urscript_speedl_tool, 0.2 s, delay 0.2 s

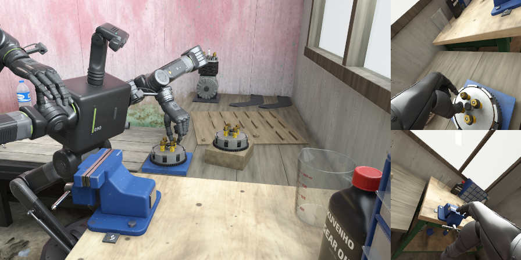R -367 238 821, 30 94 -17, 82 -35 -46, 96, tips 15 -12 123, 21 106 124, 4 106 125, -13 107 122, -28 104 102. L -65 435 1085, 0 100 0, -76 0 65, 8, tips 15 -30 125, 15 -63 125, 6 -43 74, -10 -40 66, -22 -39 59. Base. Camera 541, 1 34 94, 100 -2 0

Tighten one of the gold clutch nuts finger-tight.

speedl(in_tool([-0.006, -0.001, 0.002, 0.00, 0.00, 0.00]), a=5) # right
rq_move(0) # right
set_thumb([0.000, 0.000, 0.000]) # right
set_index([0.000, 0.000, 0.000]) # right
set_middle([0.000, 0.000, 0.000]) # right
set_ring([0.000, 0.000, 0.000]) # right
set_little([0.000, 0.000, 0.000]) # right
speedl(in_tool([0.046, -0.051, -0.001, 0.00, 0.00, 0.00]), a=5) # left
rq_move(236) # left
set_thumb([0.000, 0.000, 0.000]) # left
set_index([0.000, 0.000, 0.000]) # left
set_middle([0.000, 0.000, 0.000]) # left
set_ring([0.000, 0.000, 0.000]) # left
set_little([0.000, 0.000, 0.000]) # left
set_base([0.000, 0.000, 0.00])
